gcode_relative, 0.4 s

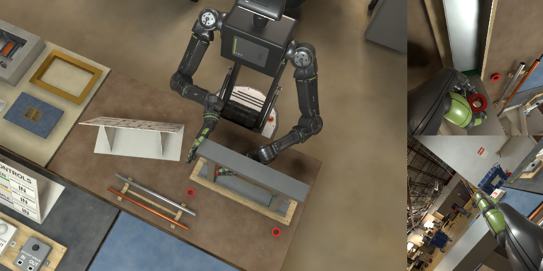R 605 67 355, 59 81 0, 81 -59 0, 30, tips 56 104 74, 27 144 97, 4 154 102, -17 145 97, -39 121 88. L 599 99 117, 62 -78 2, 0 3 100, 24, tips 16 -19 125, 16 -70 125, 7 -45 63, -10 -43 56, -22 -42 51. Base. Camera 1039 239 1710, -33 -16 -93, -44 90 0

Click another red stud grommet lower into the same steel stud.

T1 G91 G1 X0.0 Y0.0 Z0.0 A0.0 B0.0 C0.0 S29.5
T2 G91 G1 X0.0 Y0.0 Z0.0 A0.0 B0.0 C0.0 S35.7
T2 M100 (thumb) -0.1 12.4 0.3
T2 M100 (index) 0.2 -15.1 0.1
T2 M100 (middle) 0.0 1.0 4.4
T2 M100 (ring) 0.1 0.2 3.3
T2 M100 (little) 0.6 2.0 2.0
